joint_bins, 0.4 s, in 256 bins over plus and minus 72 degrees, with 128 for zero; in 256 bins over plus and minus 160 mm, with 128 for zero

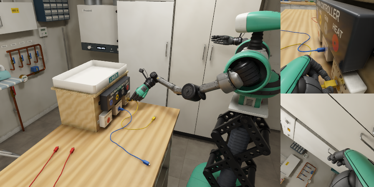R joints -38 30 83 132 -85 46 -110, 308 -506 1283, 85 53 -2, 53 -85 -2, 96, tips 15 -12 123, 21 106 124, 4 106 125, -13 107 122, -28 104 102. L joints 53 -2 -34 48 -29 -91 140, 671 201 933, 62 16 -77, 23 -97 -2, 1, tips 14 -37 123, 15 -62 125, 7 -45 63, -11 -43 56, -22 -42 51. Torso joints 327. Base. Camera 12 1207 1540, 46 -78 -43, -86 -51 1

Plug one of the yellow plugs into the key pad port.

128 128 128 128 128 128 128 255 128 128 128 128 128 128 128 128 128 128 128 128 128 128 128 128 128 128 128 128 128 128 1 126 127 128 128 128 128 128 128 128 128 128 128 128 128 128 128 128 128 128
